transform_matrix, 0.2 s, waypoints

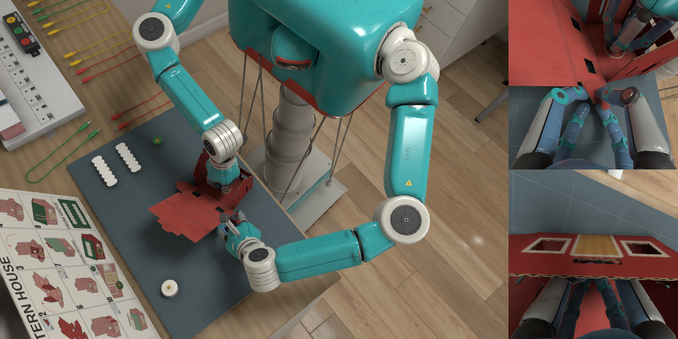R 398 83 22, 3 1 -100, 53 85 2, 0, tips 0 -4 123, 6 0 123, 0 4 123, -6 0 123. L 459 184 35, -27 -70 -66, -61 -41 68, 17, tips 0 15 123, 15 0 123, 0 -15 123, -15 0 123. Base. Camera 707 453 1017, -35 -31 -88, -71 70 4
right matrix: -0.846 0.532 0.030 0.398 0.533 0.846 0.007 0.083 -0.022 0.022 -1.000 0.022; gripper: 0.000; thumb: 0.000 -0.004 0.123; index: 0.006 0.000 0.123; middle: 0.000 0.004 0.123; ring: -0.006 0.000 0.123
left matrix: 0.741 -0.614 -0.271 0.459 -0.591 -0.405 -0.697 0.184 0.318 0.677 -0.663 0.035; gripper: 0.017; thumb: 0.000 0.015 0.123; index: 0.015 0.000 0.123; middle: 0.000 -0.015 0.123; ring: -0.015 0.000 0.123
base: 0.000 0.000 0.000

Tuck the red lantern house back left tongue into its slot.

right matrix: -0.846 0.533 0.030 0.399 0.533 0.846 0.006 0.082 -0.022 0.021 -1.000 0.015; thumb: 0.000 0.025 0.098; index: -0.032 0.000 0.084; middle: 0.000 -0.032 0.084; ring: 0.033 0.000 0.084
left matrix: 0.866 -0.403 -0.296 0.458 -0.483 -0.517 -0.707 0.186 0.132 0.755 -0.642 0.037; middle: 0.000 -0.016 0.124
